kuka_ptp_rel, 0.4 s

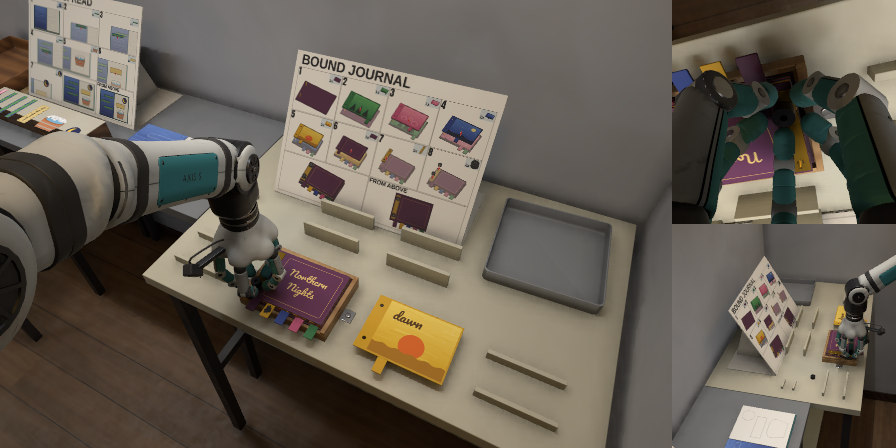R joints -38 37 88 0 55 -8, 530 371 53, 0 0 -100, 69 72 0, 27, tips 0 -21 146, 20 -7 147, 13 18 146, -13 18 146, -20 -6 147. Torso joints 579. Base. Camera 346 -121 703, 41 56 -72, 78 -62 -3

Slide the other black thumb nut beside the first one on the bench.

PTP_REL {A1 -0.18, A2 -0.03, A3 0.16, A4 -0.46, A5 -0.05, A6 45.24}
GRIP(27.6)
